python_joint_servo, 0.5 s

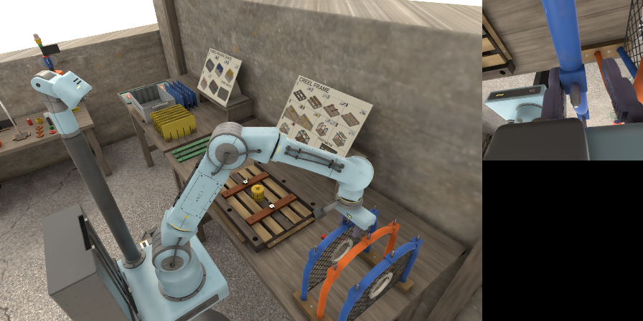R joints 19 28 -20 86 -13 81 -63, 509 -278 273, 0 1 -100, 0 -100 -1, 39. Torso joints 497. Base. Camera -10 -622 950, 39 70 -60, 84 -54 -8
arm.servo_j([0.328, 0.480, -0.342, 1.503, -0.228, 1.415, -1.107])
arm.gripper.move(0.039)
torso.move(0.497)
base.move(0.000, 0.000, 0.000)

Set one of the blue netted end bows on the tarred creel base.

arm.gripper.move(0.000)
